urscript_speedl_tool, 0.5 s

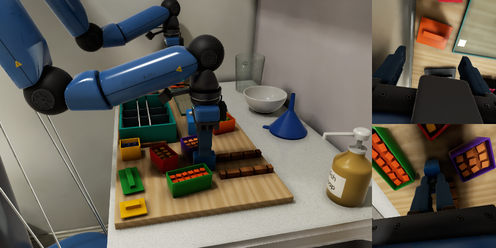R 36 367 596, 0 100 0, -8 0 100, 13. L -61 338 1193, 0 100 0, 18 0 -98, 94. Base. Camera 445, -1 45 89, 100 2 0

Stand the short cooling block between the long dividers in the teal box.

speedl(in_tool([0.002, 0.000, -0.037, 0.00, -0.01, 0.01]), a=5) # right
rq_move(255) # right
speedl(in_tool([0.000, 0.000, 0.000, 0.00, 0.00, 0.00]), a=5) # left
rq_move(0) # left
set_base([0.000, 0.000, 0.000])
